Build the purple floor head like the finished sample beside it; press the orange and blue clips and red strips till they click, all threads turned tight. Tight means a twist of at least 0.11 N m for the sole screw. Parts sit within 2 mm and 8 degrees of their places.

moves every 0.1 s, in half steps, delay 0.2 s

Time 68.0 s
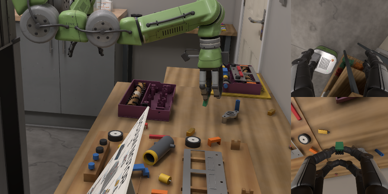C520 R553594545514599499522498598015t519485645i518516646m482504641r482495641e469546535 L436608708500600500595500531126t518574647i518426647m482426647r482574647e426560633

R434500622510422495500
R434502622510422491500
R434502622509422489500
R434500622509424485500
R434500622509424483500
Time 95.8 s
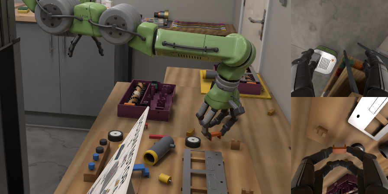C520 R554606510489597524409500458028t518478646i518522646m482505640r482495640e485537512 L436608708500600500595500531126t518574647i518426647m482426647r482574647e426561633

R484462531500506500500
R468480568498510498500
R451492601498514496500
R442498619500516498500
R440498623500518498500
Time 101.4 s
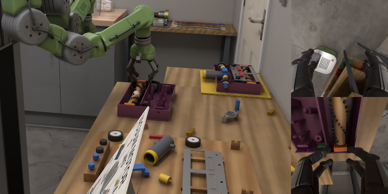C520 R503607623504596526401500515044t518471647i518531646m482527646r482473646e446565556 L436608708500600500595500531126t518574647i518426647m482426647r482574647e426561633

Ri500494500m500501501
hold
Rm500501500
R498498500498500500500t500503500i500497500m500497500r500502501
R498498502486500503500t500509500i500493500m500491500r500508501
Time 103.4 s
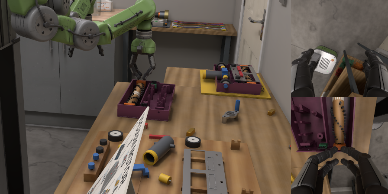C520 R502607624501600503401500514006t518489646i518511646m482511646r482490646e451557566 L436608708500600500595500531126t518574647i518426647m482426647r482574647e426561633

R496536496i500500501
R498538496i500501501m500499499r500501499
R498538496t500504499i500494499m500492497r500508497
R498538496500500504500t500509497i500487495m500485493r500516493
R496528496t500515493i500478490m500478488r500523488
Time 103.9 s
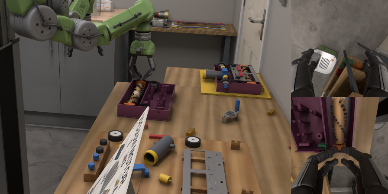C520 R503608624502600502401502515006t519490645i518512645m482510646r482490646e451557567 L435608708500600500595500531126t518574647i518426647m482426647r482574647e426561633

R492510496t500515493i500479489m500478487r500523487
R488492497t500512496i500483492m500480489r500520489
R490472497t500510496i500485493m500481490r500518490
R496466496t500494504i500506504m500506503r500494503
R498480496t500494503
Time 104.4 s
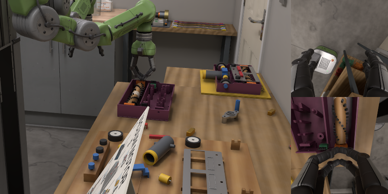C520 R503607624500600502401500514000t519494644i518505643m482505644r482495644e451556566 L436608708500600500595500531126t518574647i518426647m482426647r482574647e426561633

Rm500505502r500494502
hold
hold
R505488474t500495500i500506500m500505500r500494500
R511478441t500490500i500511500m500511500r500489500e494494466 Le500502502
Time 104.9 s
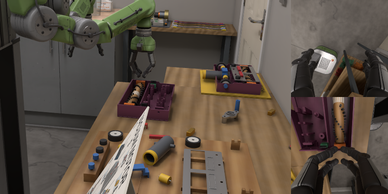C520 R502604624500600502401500515006t519489647i518510647m482511647r482489646e451555566 L436608708500600500595500531126t518574647i518426647m482426647r482574647e426561633

R519484403t500485500i500516500m500516500r500485500
R527494376t500483500i500518500m500518500r500482500
R531502364498498500500t500482500i500519500m500519500r500481500
R531500362t500482500i500519500m500519500r500481500
R531500362t500482500i500519500m500519500r500481500
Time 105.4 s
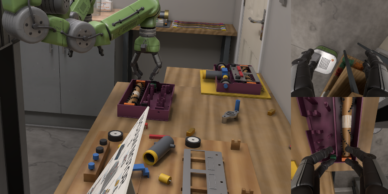C520 R508601602500600503401500515041t519471647i518528647m482528647r482472647e448557552 L436608708500600500595500531126t518574647i518426647m482426647r482574647e426561633

R531500362t500482500i500519500m500519500r500481500
R533500362496498500500t500482500i500519500m500519500r500481500
R533500360t500485500i500517500m500517500r500484500
R531500360
R531500360m500505499
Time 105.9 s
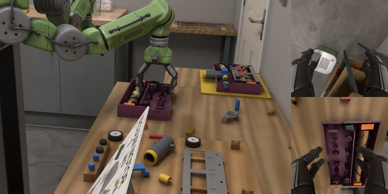C520 R517601565500600502401500513098t519442647i518557647m482557647r482443647e447557537 L436608708500600500595500531126t518574647i518426647m482426647r482574647e426561633

R533500362498498500500
R533500362
R533500362
R531500360
R531500362496498500500
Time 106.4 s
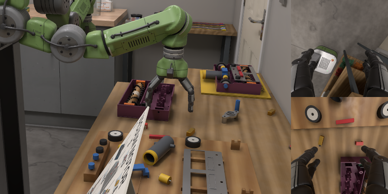C520 R526601528500600502401500512112t519436647i518564647m482564646r482436647e452555526 L436608708500600500595500531126t518574647i518426647m482426647r482574647e426561633

R533498360
R533498360
R533498362
R533498362498498498500
R531498368
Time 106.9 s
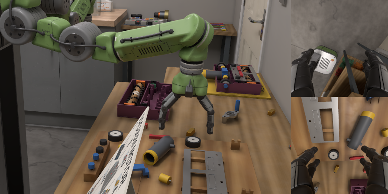C520 R535601492499600501401499511112t519436647i518564647m482564646r482436647e464549511 L436608708500600500595500531126t518574647i518426647m482426647r482574647e426561633

R524506395
R516512429
R508508466
R501500490
R498498500498500498500
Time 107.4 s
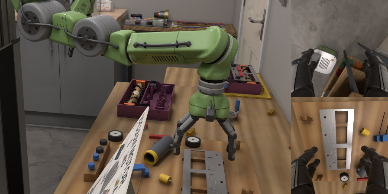C520 R542603464499600501401499510112t519436647i518564647m482564646r482436647e473542498 L436608708500600500595500531126t518574647i518426647m482426647r482574647e426561633

hold
hold
R500500502
R500514502
R498536502
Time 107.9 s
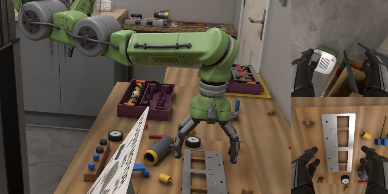C520 R542603464500600500401500510112t519436647i518564647m482564646r482436647e473542499 L436608708500600500595500531126t518574647i518426647m482426647r482574647e426561633

R498552502
R498554500
R498540500
R498518500
hold
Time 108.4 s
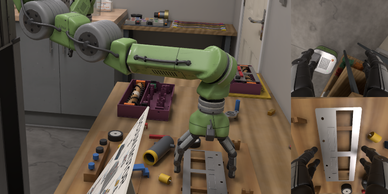C520 R542615464500600501401500510112t519436647i518564647m482564646r482436647e473546499 L436608708500600500595500531126t518574647i518426647m482426647r482574647e426561633

hold
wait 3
R498498502
hold
hold
hold
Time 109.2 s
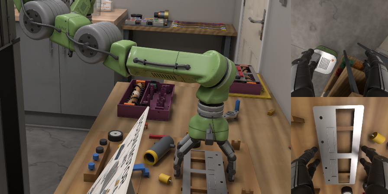C520 R542616464500600500401500510112t519436647i518564647m482564646r482436647e473547499 L436608708500600500595500531126t518574647i518426647m482426647r482574647e426561633

Rt499506499i500496499m500494500r500504499
hold
R498500500i500496500m500494501r500504500
Rt500502500i500495500m500494500r500505500
Ri500494500m500495500r500506500
Rt500502500m500496500
Rt500503500i500499500m500501500r500500501
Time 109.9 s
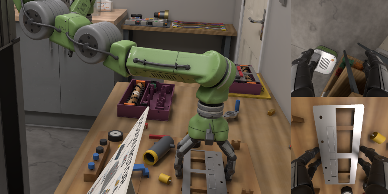C520 R542616464500600500401500510100t518442646i518558647m482557647r482442647e473547499 L436608708500600500595500531126t518574647i518426647m482426647r482574647e426561633

Rt500512501i500480501m500480501r500521501
Rt500526500i500459497m500458496r500542497
R498494500t500538496i500443488m500442487r500558487
R498476500m500444487r500557488
R498456500i500446488m500445488
R498446500
R496446504
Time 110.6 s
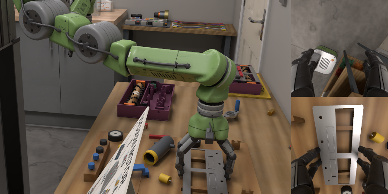C520 R542613464500600500401500510094t518444647i518554647m482554647r482444647e473546499 L436608708500600500595500531126t518574647i518426647m482426647r482574647e426561633

R493454518
R486466539
R472482574500502502500
R462492606
R455498625
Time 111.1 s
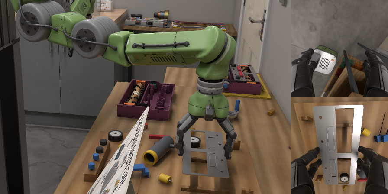C520 R540601470501600500401501511094t518444647i518554647m482554647r482444647e468546504 L436608708500600500595500531126t518574647i518426647m482426647r482574647e426561633

R453498627
R453500629
R455500627
R455500627
R455500627
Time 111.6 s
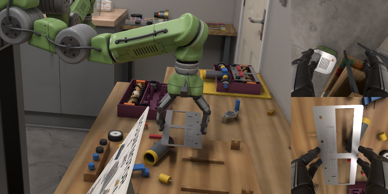C520 R528601503500600499401501511094t518444647i518554647m482554647r482444647e453554521 L436608708500600500595500531126t518574647i518426647m482426647r482574647e426561633

R453502629502502502500
R453502629
R455500627
R455500627
R453500625
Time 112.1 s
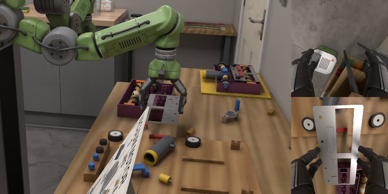C520 R516601537500600499401500512094t518444647i518554647m482554647r482444647e441558531 L436608708500600500595500531126t518574647i518426647m482426647r482574647e426561633

R454500621
R463500598
R474500572502502500500
R486500537
R495500510
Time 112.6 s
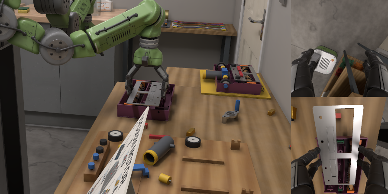C520 R505601567500600499401500512094t518444647i518554647m482554647r482444647e438560537 L436608708500600500595500531126t518574647i518426647m482426647r482574647e426561633

hold
hold
hold
hold
hold
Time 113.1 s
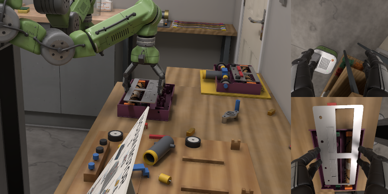C520 R504601570500600500401500513094t518444647i518554647m482554647r482444647e438560538 L436608708500600500595500531126t518574647i518426647m482426647r482574647e426561633

R498500498
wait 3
R498498498 B499504500
B496515498
B493528497
B490537496
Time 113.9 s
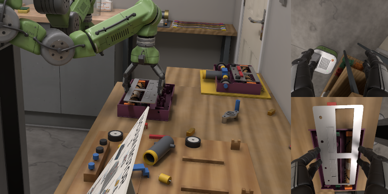C520 R504601571500600501401500513094t518444647i518554647m482554647r482444647e437560540 L436607709500600501595500531126t518574647i518426647m482426647r482574647e426561636

B490539496
B491532496
B495518498
hold
hold
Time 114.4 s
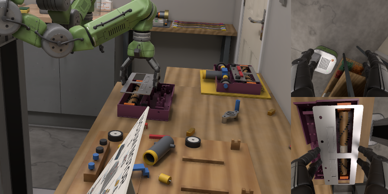C520 R500601590500600499401500515094t518444647i518554647m482554647r482444647e433560557 L434609730500600499596500529126t518574647i518426647m482426647r482574647e424561652

hold
hold
hold
hold
hold
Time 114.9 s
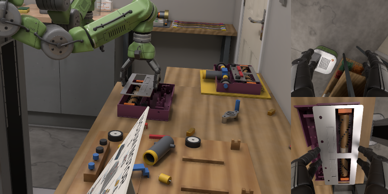C520 R501601587500600500401500515094t518444647i518554647m482554647r482444647e434560556 L434608726500600500596500529126t518574647i518426647m482426647r482574647e424561652

hold
hold
R498502496
R496520502
R492538506498498500500
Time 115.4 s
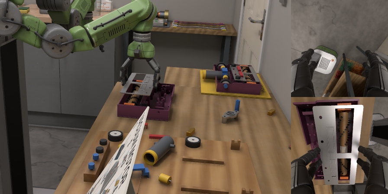C520 R501601587500600500401500515094t518444647i518554647m482554647r482444647e434561556 L434608727500600500596500529126t518574647i518426647m482426647r482574647e424561652

R494534502
R496518500
R498508498500500498500
R498506496
hold
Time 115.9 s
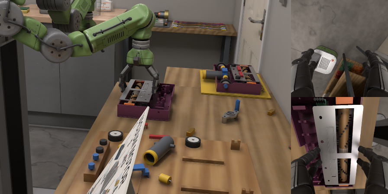C520 R500608588500600499401500514094t518444647i518554647m482554647r482444647e432564556 L434608727500600500596500529126t518574647i518426647m482426647r482574647e424561652

hold
R498502496t500528499i500458494m500457494r500544494
Rt500510501i500485501m500485501r500515501
Rt500499500i500501500m500501500r500499500
Rt500499500i500501500m500501500r500499500
Rt500499500i500502500m500502500r500499500
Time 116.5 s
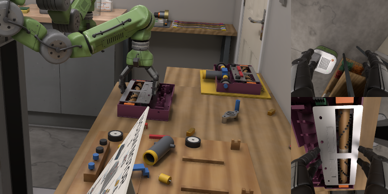C520 R500609588500600499401500513096t518443647i518555647m482555647r482443647e432565556 L434608727500600500596500529126t518574647i518426647m482426647r482574647e424561652

R498500498t500498500i500502500m500502500r500499500
Rt500494499i500505500m500505500r500495500
Rt500495500i500505500m500505500r500494500
Rt500498500i500503500m500503500r500496500
Rr500499500
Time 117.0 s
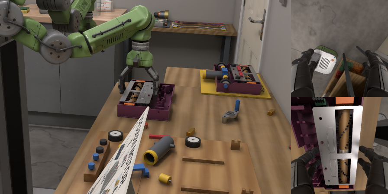C520 R500609588500600499401500514108t518437646i518561647m482561647r482438647e432565556 L434608727500600500596500529126t518574647i518426647m482426647r482574647e424561652

Rt501502500r500502500
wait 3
R500490498
R500480498
R498466498
R498460498
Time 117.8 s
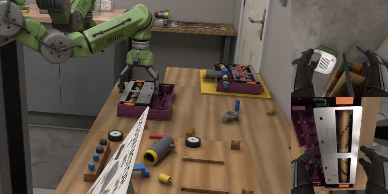C520 R500607588500600499401500514107t519438646i518561647m482561647r482438647e433564556 L434608727500600500596500529126t518574647i518426647m482426647r482574647e424561652

R498472500
hold
R498498498
hold
R500498494500502500500t500503500i500498500m500498500r500503500
R503490474500514498500t500508500i500492500m500492500r500508500
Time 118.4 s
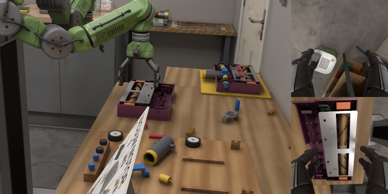C520 R500602588500600499401500514107t519438646i518561647m482561647r482438647e433561557 L434608727500600500596500529126t518574647i518426647m482426647r482574647e424561652

R505484448498526496500t500511500i500489500m500488500r500512500
R509486413496540492500t500510500i500489500m500488500r500512500e483494475
R514494385495550490500t500507500i500489500m500488500r500512500e478500471
R515498373497552490500t500504500i500489500m500488500r500512500e480508471
R515500371497554490500t500504500i500489500m500488500r500512500e485512475
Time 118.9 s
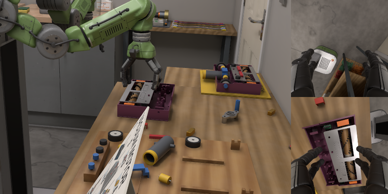C520 R503599571505600497409506541082t519451646i518549647m482548647r482452647e430560552 L434608727500600500596500529126t518574647i518426647m482426647r482574647e424561652

R517500371497554488500t500506500i500488500m500488500r500512500
R519500371497554488500t500508500i500488500m500488500r500512500
R519500371497554488500t500509500i500488500m500488500r500512500
R519500373499554486500t500511500i500489500m500495500r500506500
R519500373499554486500t500512500i500494500m500494500r500505500
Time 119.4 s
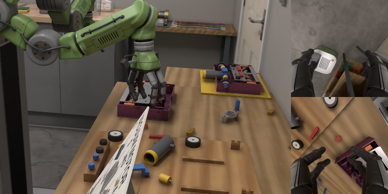C520 R508599536512599492441513579055t519460646i518532647m482530647r482470647e429564546 L434608727500600500596500529126t518574647i518426647m482426647r482574647e424561652

R517498371501554484500t500512500i500496500r500504500
R515498371501554484500t500502500i500493499m500493499r500507499
R515498371501554484500t500512497i500478493m500478493r500522493
R515500371503554484500t500503500i500500499m500499500r500501500
R517500371505554482500t500511498i500491497m500490497r500510497
